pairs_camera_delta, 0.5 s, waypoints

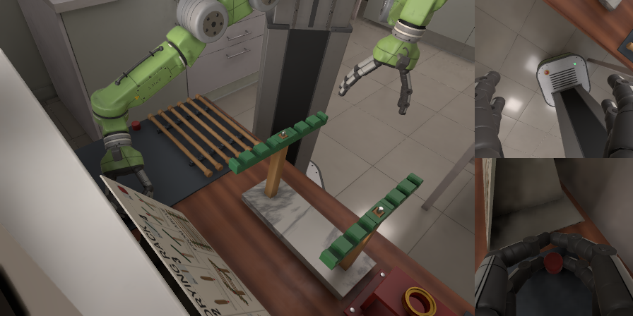R -237 122 720, 25 96 -11, -94 21 -28, 0, tips 18 -9 142, 18 3 141, -18 17 146, -18 -19 146. L 333 -150 778, -18 73 66, -94 -32 10, 126, tips 18 74 147, 18 -74 147, -18 -74 147, -18 74 147. Base. Camera 652, 5 -69 -72

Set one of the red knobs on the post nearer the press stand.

R: position x=+0 y=-22 z=-13 rotation rx=-0.4 ry=-0.2 rz=+0.0 thumb thumb_x=+0 thumb_y=+2 thumb_z=-1 index index_x=+0 index_y=-3 index_z=-1 middle middle_x=+0 middle_y=-16 middle_z=-6 ring ring_x=+0 ring_y=+16 ring_z=-6 | L: position x=+1 y=+0 z=+0 rotation rx=+0.0 ry=+0.0 rz=+0.0 | base forward=+0 left=+0 turn_left=+0.0
